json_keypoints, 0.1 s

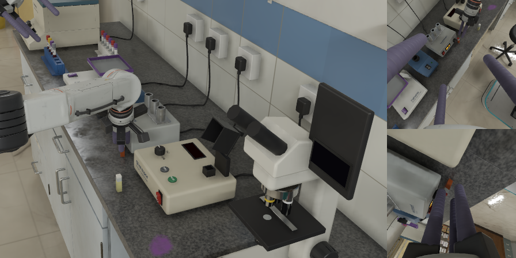R 744 -95 913, 13 40 -91, -30 -86 -42, 21. L 589 161 1190, 54 -57 -62, -72 -70 1, 116. Camera 346 -1282 1644, 41 78 -48, 90 -44 5
{"right": {"points": [728.2, -143.1, 1021.7, 750.4, -77.7, 921.4, 738.0, -113.1, 904.1]}, "left": {"points": [524.1, 229.5, 1264.2, 540.4, 114.0, 1190.6, 637.8, 208.9, 1188.8]}}

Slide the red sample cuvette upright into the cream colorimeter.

{"right": {"points": [733.0, -139.2, 1007.5, 754.2, -73.6, 907.1, 742.4, -109.1, 889.9]}, "left": {"points": [524.4, 229.5, 1263.9, 540.8, 114.0, 1190.3, 638.1, 208.9, 1188.6]}}
